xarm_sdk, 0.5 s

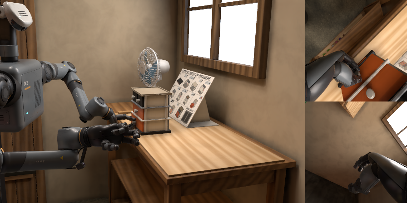R 517 -358 938, 52 -85 12, 83 53 15, 50, tips 17 14 124, 27 80 125, 6 80 125, -13 40 67. L 498 350 802, 95 31 -3, 9 -17 98, 9, tips 18 -32 124, 25 -60 124, 6 -56 124, -14 -43 56. Base. Camera 590 -1274 1262, 0 98 -21, 100 0 1
right.set_servo_cartesian([516.9, -357.7, 938.4, 51.1, 79.0, -6.7])
right.set_gripper_position(441)
right.move_thumb(17.0, 13.7, 123.6)
right.move_index(26.5, 79.8, 124.9)
right.move_middle(5.6, 80.0, 124.6)
right.move_ring(-13.1, 40.2, 67.0)
left.set_servo_cartesian([497.9, 349.9, 801.5, 92.0, -11.1, 107.9])
left.set_gripper_position(83)
left.move_thumb(17.6, -32.3, 124.2)
left.move_index(24.7, -60.2, 123.9)
left.move_middle(5.6, -56.2, 123.8)
left.move_ring(-13.5, -42.5, 56.4)
base.move(0.0, 0.0, 0.0)

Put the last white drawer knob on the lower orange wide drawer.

right.set_servo_cartesian([517.8, -355.7, 938.9, 50.5, 79.0, -7.4])
right.set_gripper_position(443)
right.move_thumb(17.1, 13.6, 123.6)
right.move_index(26.6, 79.5, 124.9)
right.move_middle(5.6, 80.4, 124.6)
right.move_ring(-13.1, 40.2, 67.1)
left.set_servo_cartesian([494.4, 353.4, 798.6, 91.1, -14.7, 108.7])
left.set_gripper_position(0)
left.move_thumb(16.2, -46.6, 119.9)
left.move_index(24.8, -57.0, 123.0)
left.move_middle(5.6, -49.7, 119.8)
left.move_ring(-13.3, -41.7, 56.9)
base.move(-0.1, 0.2, 0.0)
